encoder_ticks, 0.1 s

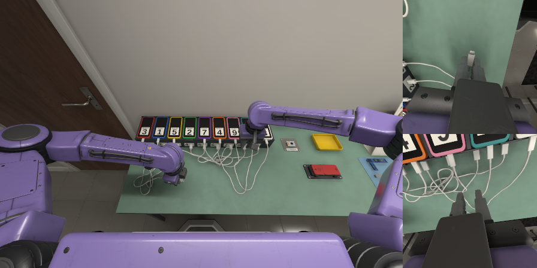R joints 104 48 59 108 -65 -80 80, 475 -203 952, 0 0 -100, -1 -100 0, 22. L joints 87 41 66 127 -84 -84 9, 334 101 903, 0 -1 -100, -97 26 0, 11. Torso joints 837. Base. Head 0 55. Camera 122 0 1542, 57 0 -82, 0 -100 0
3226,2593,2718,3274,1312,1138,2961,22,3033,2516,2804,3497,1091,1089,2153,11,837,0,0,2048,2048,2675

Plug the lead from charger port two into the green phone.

3226,2593,2718,3274,1312,1137,2961,22,3057,2495,2820,3446,1144,1088,2304,0,837,0,0,2048,2048,2675
